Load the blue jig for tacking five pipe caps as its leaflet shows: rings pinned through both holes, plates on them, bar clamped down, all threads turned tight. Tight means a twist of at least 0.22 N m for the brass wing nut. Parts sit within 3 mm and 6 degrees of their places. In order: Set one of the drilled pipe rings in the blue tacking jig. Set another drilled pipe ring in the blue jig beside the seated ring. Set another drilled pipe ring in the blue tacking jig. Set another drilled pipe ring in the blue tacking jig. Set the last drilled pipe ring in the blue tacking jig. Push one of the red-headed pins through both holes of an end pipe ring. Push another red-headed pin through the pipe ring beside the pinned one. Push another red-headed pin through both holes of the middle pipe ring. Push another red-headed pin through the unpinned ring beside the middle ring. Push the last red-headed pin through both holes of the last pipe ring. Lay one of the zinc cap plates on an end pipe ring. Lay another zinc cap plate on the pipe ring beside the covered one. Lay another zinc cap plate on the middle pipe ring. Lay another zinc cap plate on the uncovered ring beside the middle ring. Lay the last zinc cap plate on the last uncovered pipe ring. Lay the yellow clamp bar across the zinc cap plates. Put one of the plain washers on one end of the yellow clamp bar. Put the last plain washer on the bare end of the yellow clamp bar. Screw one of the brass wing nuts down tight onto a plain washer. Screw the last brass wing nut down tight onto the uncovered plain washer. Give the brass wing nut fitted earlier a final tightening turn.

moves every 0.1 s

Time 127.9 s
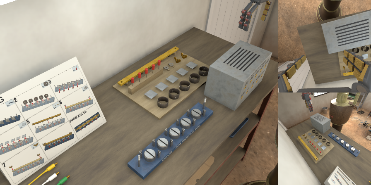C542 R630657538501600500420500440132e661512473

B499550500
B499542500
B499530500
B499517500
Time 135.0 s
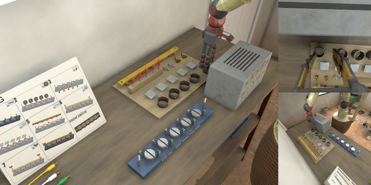C542 R586701528500600500435500424062e633565460

R506501506500530500500
R506501505500530500500
R506501505500529500500
R506501505500528500500
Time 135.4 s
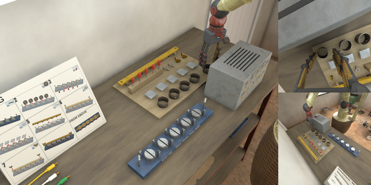C542 R588702530500600500409500459062e633566462

R505501505500525500500
R504500504501519500500
R503500502501512500500
R503499500500506500500
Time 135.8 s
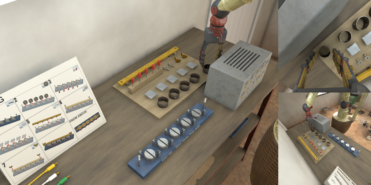C542 R589702532500600501401500486062e633566463

hold
hold
hold
R500505500500499501500
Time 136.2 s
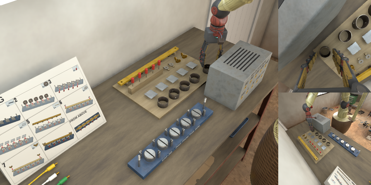C542 R589702532500600500401500489062e633566463

R500512501
R501515500
R501512500
hold
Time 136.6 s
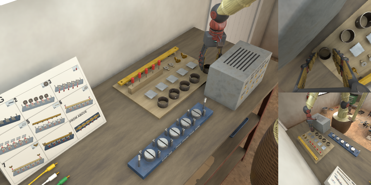C542 R589708532500600500401500489062e632569466

R501500500
hold
R501499499500500500483
hold
hold
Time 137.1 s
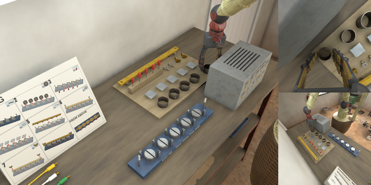C542 R589709532500600500401500489062e632569466

hold
hold
hold
hold
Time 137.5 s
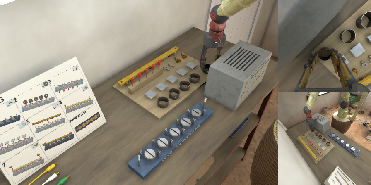C542 R589709532500600500401500489048e632569466

hold
hold
R501498500500500500495
hold
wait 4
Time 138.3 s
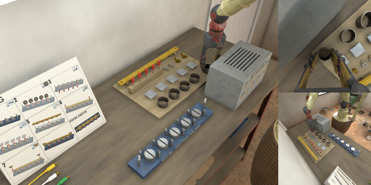C542 R589709532500600500401500489048e632569466

R501491500
R501481499
R500468498500499500500
R497459494500497500500
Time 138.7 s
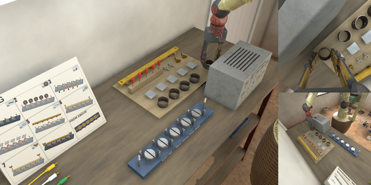C542 R588700532500600501401500488048e634566463

R490458488500494500500
R483463481499492500500
R476476473499489500500
R470487466500487500500
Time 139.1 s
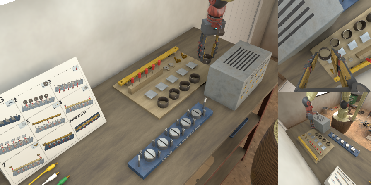C542 R580687523500600500403500474048e635560454

R469495461500485500500
R470498459499484501500
R474500457499483501500
R477499457499484501500
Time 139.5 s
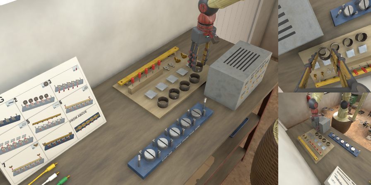C542 R567687505500600501412500452048e632558446

R482498455499484500500
R485498454499484500500
R489499453499484501500
R493499452499484501500
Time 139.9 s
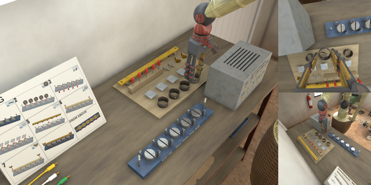C542 R561687485500600500426500432048e631556437

R498498450499483501500
R500498449499483500500
R503501449499484500500
R504505451499486500500
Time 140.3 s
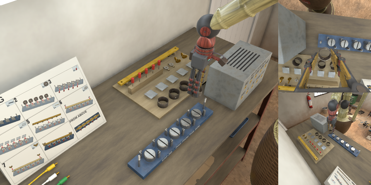C542 R561687463500600500445500417048e635553428

R505513460499488500500
R504521470499491500500
R503522484499495500500
R502517495
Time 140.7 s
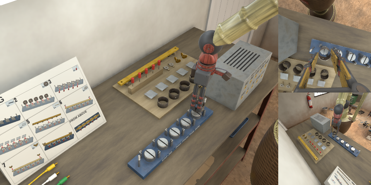C542 R562696453500600500455500411048e634554424

R502508499499499501500
hold
hold
hold
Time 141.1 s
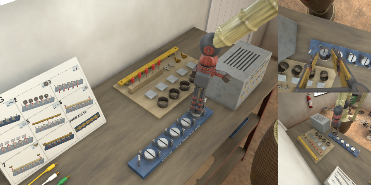C542 R562697452500600499455499411048e633555425

hold
R500505502501500500500
R500510503501500499500
R501514502
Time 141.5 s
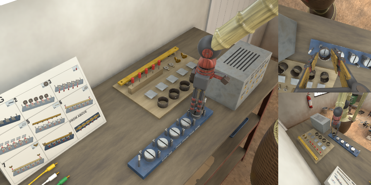C542 R562701453501600500455500411048e631556426

R501513500
R501512500
R502510499500500501510
R502506500500500501507
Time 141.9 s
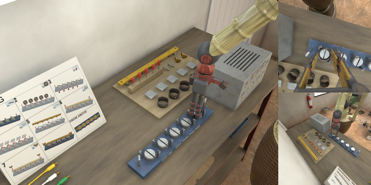C542 R562706453500600500455500411048e627558427

hold
hold
hold
hold
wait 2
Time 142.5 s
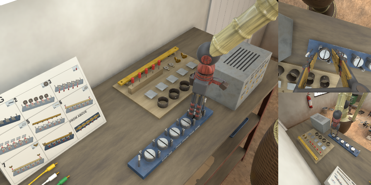C542 R562707453500600500455500411055e627559427

R501488499500500500507
R501476501
R501465509
R502462520500499500500
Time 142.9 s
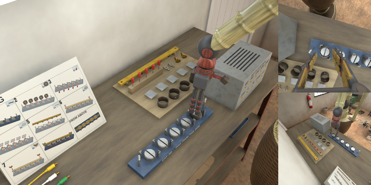C542 R562698455500600500455500411062e632555426

R502472536
R503486549500498499500
R505496556500498499500
R506498557501498500500
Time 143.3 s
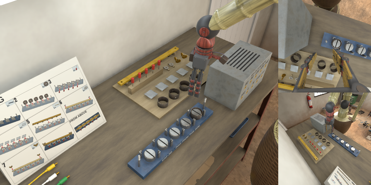C542 R562691474500600499458499409062e632555432

R509499556
R511498556502498500500
R514499556501498500500
R515502554501498500500
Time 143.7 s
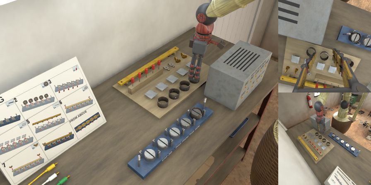C542 R566690498500600499460499408062e630558443

R513513546
R511523536502499500500
R507526521
R504521508501499500500
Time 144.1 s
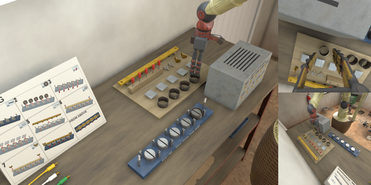C542 R570697513500600500461500408062e627564453

R502512500
hold
hold
hold
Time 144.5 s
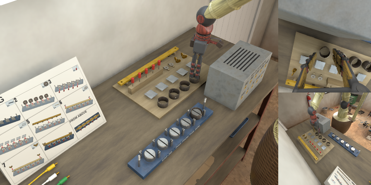C542 R570702514500600500462500408062e626565454

R501499500500495500500
R501499500500488500500
R501499500500480500500
R501498500501474500500
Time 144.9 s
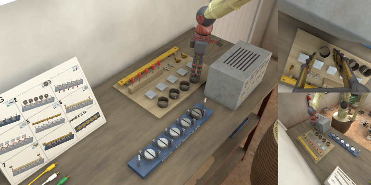C542 R570702514500600500473500404062e626566455

R501498500501470500500
R501498499500468500500
R501499499500468500500
R501499500500468500500
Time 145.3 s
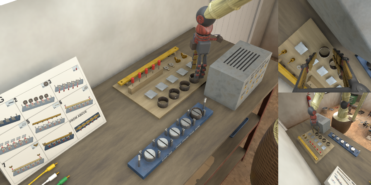C542 R570702514500600500524500403062e626565454

R501498500500467500500
R501498500500468500500
R501498500500469501500
R501499500500472501500
